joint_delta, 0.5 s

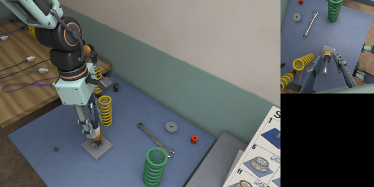R joints -7 29 -6 122 -11 25 73, 454 -28 108, 7 -14 -99, -88 -47 0, 46. Torso joints 251. Base. Camera 214 -333 569, 63 40 -66, 58 -81 6

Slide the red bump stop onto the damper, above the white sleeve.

R500398504484513617476500 B500500500
